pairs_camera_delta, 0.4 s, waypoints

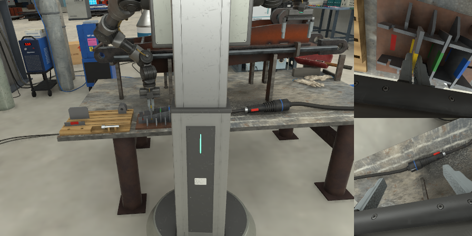R 576 -399 1317, 3 91 42, -100 0 8, 110. L -145 -52 1540, 4 91 42, 100 -6 4, 6. Base. Camera 678, -4 -91 -42

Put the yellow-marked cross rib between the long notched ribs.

R: position x=+0 y=+0 z=+0 | L: position x=+2 y=+8 z=+4 rotation rx=-0.3 ry=+0.3 rz=+0.5 grip=-6 | base forward=+0 left=+0 turn_left=+0.0
